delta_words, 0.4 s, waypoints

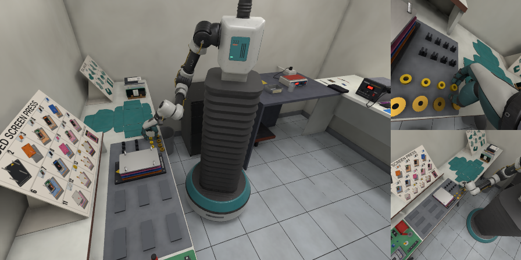R -243 687 837, 0 100 0, -100 0 4, 28, tips 14 24 125, 24 67 126, 6 68 125, -10 41 66, -22 39 60. Base. Camera 702, 2 60 80, 100 -3 0

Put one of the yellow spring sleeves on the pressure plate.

R down 1 away 1 tipaway 0 close 28t502520496i499487498m500489498r500500497l501500497
